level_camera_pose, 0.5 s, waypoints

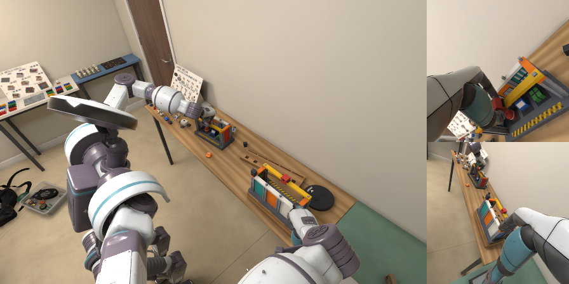R 182 721 295, 0 100 0, 13 0 99, 119, tips 21 -14 152, 30 130 154, 6 130 154. L -134 897 1151, -21 92 34, -67 12 -73, 12, tips 21 -37 153, 23 -83 154, 9 -56 78. Camera 1065, -7 68 73, 99 11 0
R546680324500600500513500599119t500500500i500500500m500500500 L466724538479592534433512427012t500500500i500500500m500500500

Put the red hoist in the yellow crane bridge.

L467724538478591536432512427000t502493498i501508498
